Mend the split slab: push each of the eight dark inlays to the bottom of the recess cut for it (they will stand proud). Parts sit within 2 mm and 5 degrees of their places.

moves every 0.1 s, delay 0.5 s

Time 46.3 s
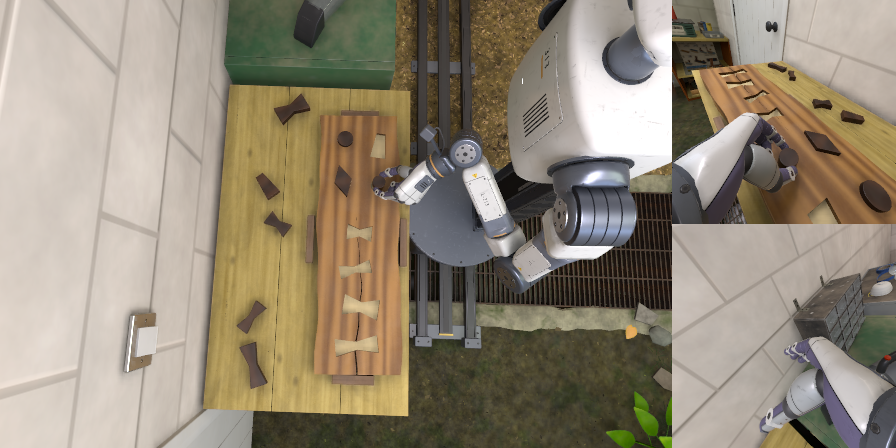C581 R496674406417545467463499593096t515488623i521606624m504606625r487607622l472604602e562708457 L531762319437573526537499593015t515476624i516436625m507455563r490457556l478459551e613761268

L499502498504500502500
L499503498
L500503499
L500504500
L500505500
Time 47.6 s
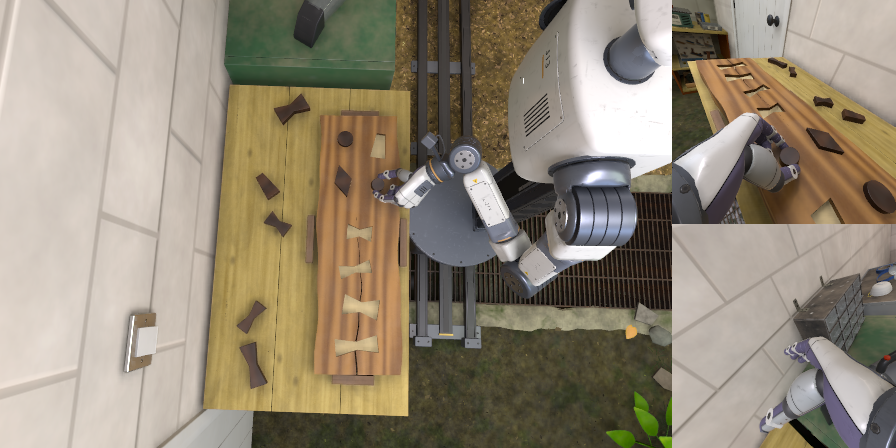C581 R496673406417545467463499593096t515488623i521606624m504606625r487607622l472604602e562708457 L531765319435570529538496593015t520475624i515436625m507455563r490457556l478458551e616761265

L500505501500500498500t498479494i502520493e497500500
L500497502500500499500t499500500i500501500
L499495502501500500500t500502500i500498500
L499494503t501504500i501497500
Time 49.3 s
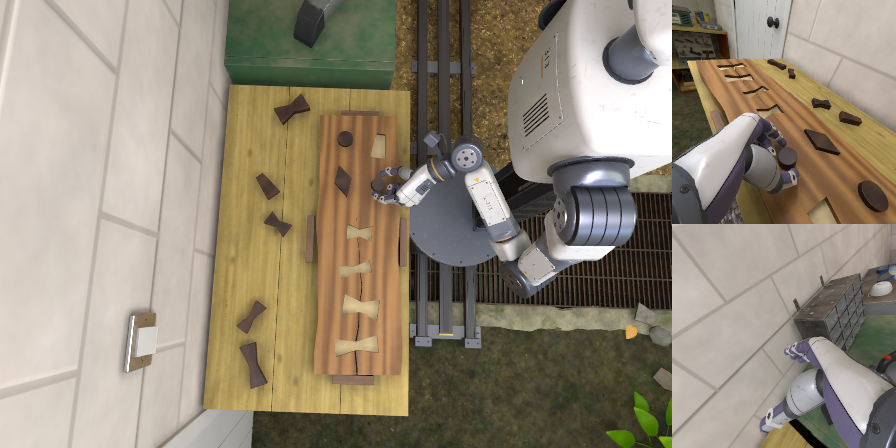C581 R496674406417545467463499593096t515488623i521606624m504606625r487607622l472604602e562708457 L531764319433568530538496593024t515480624i515426625m506457573r490459564l479461558e616761265

Lt500493498i501509498l500500499
Lt502478493i503525493m500500498r500500497l500500497
Lt504465485i506537485m500500497l501500497
Lt504462482i506538482m500500497r500500497
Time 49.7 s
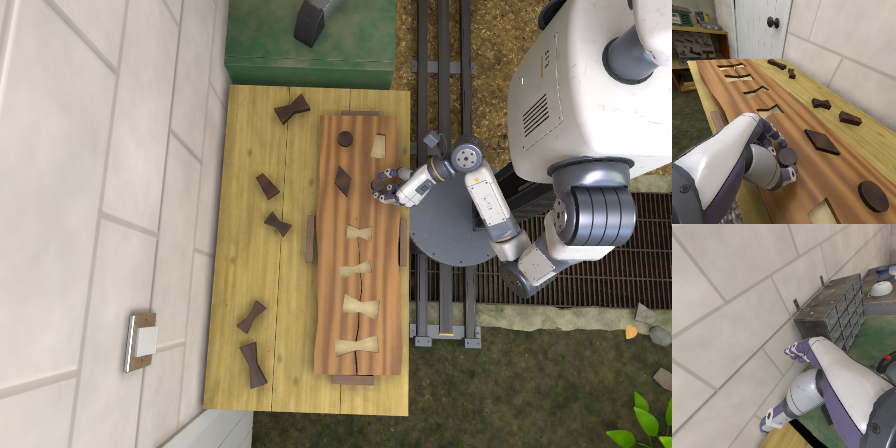C581 R495674406417545467463499593096t515488623i521606624m504606625r487607622l472604602e562708457 L531764319433568530538496593017t516475624i515429625m506457574r490460566l479461560e616761265

L500501500t504463482i507536482m500500497r500500497l501499498
Lt501468486i506534484m500500497l501500498
Lt502466484i507538481m500500497r500500497l500500498
Lt501470486i506535483m500500497r500500497l500500498
Lt501466484i507538480m500500497l500500498
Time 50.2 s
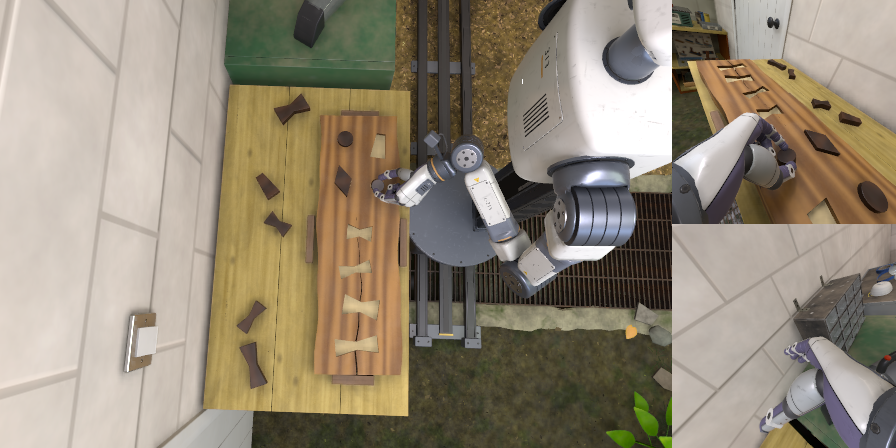C581 R496674406417545467463499593096t515488623i521606624m504606625r487607622l472604602e562708457 L531764319433568530538496593008t517469623i515435625m506457571r490460563l479461557e616761265

Lm500500497r500499497l500499498
Lm500500497l500499498
L499500500498500500500t501467484m500499498
L500501501492500500500r499499499l500499499
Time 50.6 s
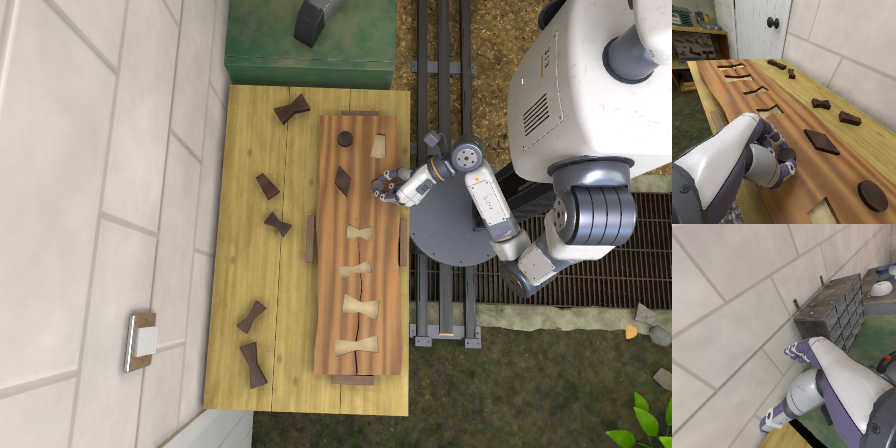C581 R496674406417545467463500593096t515488623i521606624m504606625r487607622l472604602e562708457 L531764319433568530538496593007t518467623i515434625m506457568r491460560l479460555e616761265

L500501503486500501500
L500502505482500501500
L500503505481500501500t499467485i507539480m500499499r500498499e487503511
L500504505480500501500e487502510
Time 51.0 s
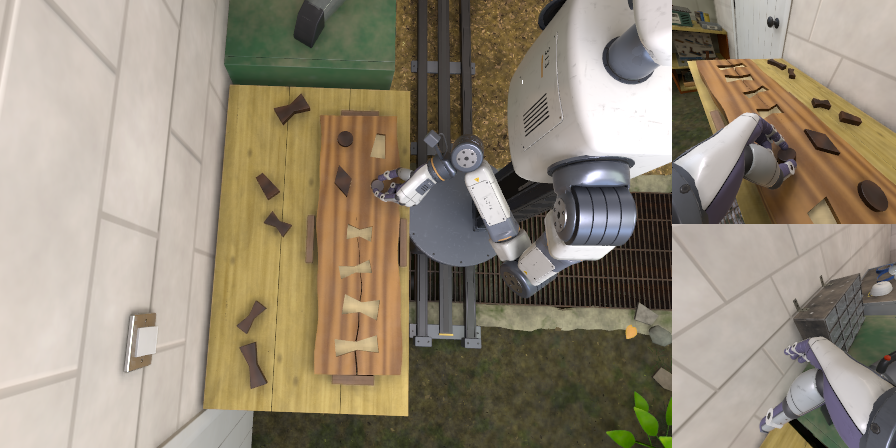C581 R496674406417545467463500593096t515488623i521606624m504606625r487607622l472604602e562708457 L531764319433568530538496593007t518467623i515434625m506456564r491459557l479459552e616761265

L500505504482500500500e489501509
L500508503488500500500
L500510501t498470486i507540479
L500513499
